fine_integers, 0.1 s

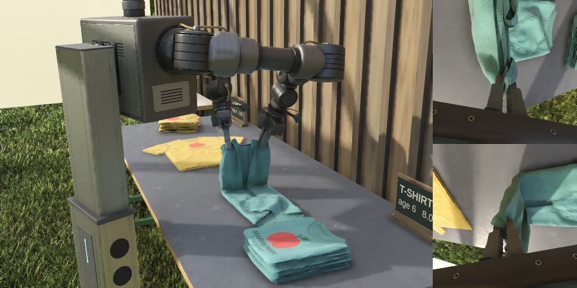R 483 -67 178, -11 42 -90, -32 -87 -37, 8. L 370 -18 180, -14 -38 -91, -56 -73 39, 8. Base. Camera -636 -1244 673, 59 76 -29, 78 -62 -3
48300,-6750,17802,-26837,4034,2419,782,37013,-1752,17990,25900,-8456,-195,764,0,0,0

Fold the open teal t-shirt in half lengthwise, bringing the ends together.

48583,-4681,17785,-26947,3452,2549,799,37046,-137,17975,26076,-7888,-72,809,2,0,-341
